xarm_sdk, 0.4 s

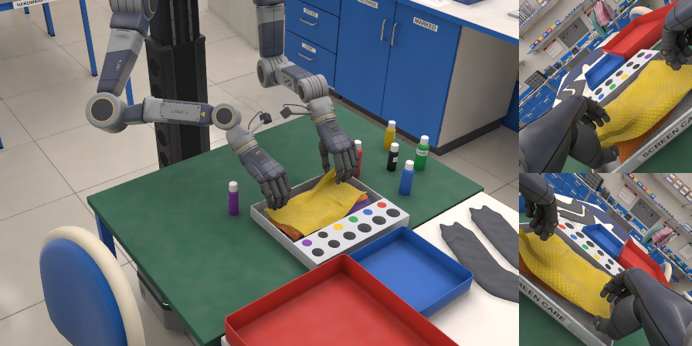R 554 -102 60, 20 5 -98, 97 15 21, 32, tips 15 24 124, 21 70 126, 4 70 125, -13 70 122, -28 73 109. L 560 85 60, 20 -5 -98, -97 13 -21, 41, tips 15 -19 125, 21 -75 126, 4 -75 125, -13 -76 122, -28 -78 109. Base. Camera 1478 -819 958, -66 48 -57, 58 81 0
right.set_servo_cartesian([554.4, -102.1, 59.9, 168.1, -1.2, 98.9])
right.set_gripper_position(279)
right.move_thumb(14.6, 23.5, 124.4)
right.move_index(21.3, 70.3, 125.8)
right.move_middle(3.5, 69.8, 125.4)
right.move_ring(-12.8, 70.4, 122.0)
right.move_little(-27.9, 73.0, 109.3)
left.set_servo_cartesian([560.1, 85.1, 60.0, -168.2, -1.3, -97.9])
left.set_gripper_position(367)
left.move_thumb(14.5, -18.7, 124.7)
left.move_index(21.4, -75.2, 125.6)
left.move_middle(4.0, -75.1, 125.3)
left.move_ring(-12.7, -75.6, 121.9)
left.move_little(-27.9, -77.6, 109.2)
base.move(0.0, 0.0, 0.0)

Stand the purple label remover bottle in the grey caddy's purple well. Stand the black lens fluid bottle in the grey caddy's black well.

right.set_servo_cartesian([553.4, -101.3, 75.9, 168.1, -1.2, 99.0])
right.set_gripper_position(281)
right.move_thumb(14.7, 23.3, 124.4)
right.move_index(21.3, 70.4, 125.8)
right.move_middle(3.6, 69.5, 125.3)
right.move_ring(-12.8, 70.0, 122.0)
right.move_little(-27.9, 73.2, 109.3)
left.set_servo_cartesian([557.9, 85.4, 76.6, -168.2, -1.4, -97.9])
left.set_gripper_position(368)
left.move_thumb(14.6, -18.3, 124.7)
left.move_index(21.4, -75.4, 125.6)
left.move_middle(4.1, -75.3, 125.3)
left.move_ring(-12.6, -75.7, 121.9)
left.move_little(-27.8, -77.8, 109.2)
base.move(0.1, 0.0, 0.0)
